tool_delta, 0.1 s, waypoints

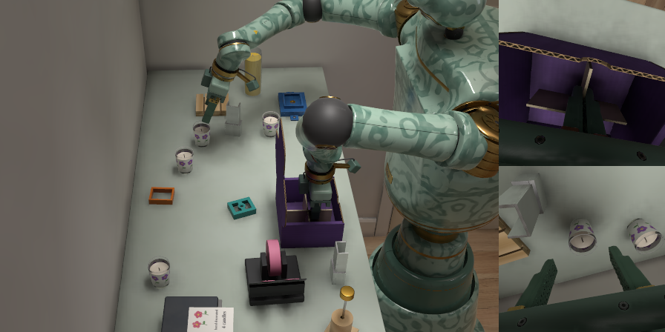R -108 1054 1454, -34 94 1, -6 -1 -100, 70. L 162 1132 1140, -1 100 0, 4 1 -100, 2. Base. Camera 1170, 0 65 76, 100 0 0

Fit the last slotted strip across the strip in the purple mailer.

R500500501 L500500500500501498498 B500500500
